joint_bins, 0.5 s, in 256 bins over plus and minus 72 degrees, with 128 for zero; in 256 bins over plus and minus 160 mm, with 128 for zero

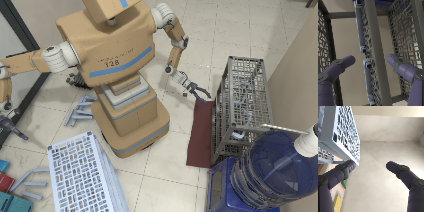R joints -66 48 25 73 75 76 111, 179 -567 738, 90 44 1, -1 -1 100, 49, tips 0 -33 146, 0 33 147. L joints -2 35 -62 83 74 -12 45, 362 410 471, 91 33 -25, -24 -8 -97, 50, tips 0 34 146, 0 -33 146. Torso joints 233. Camera 872 -267 1588, -47 29 -83, 54 84 -1

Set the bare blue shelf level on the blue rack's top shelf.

done
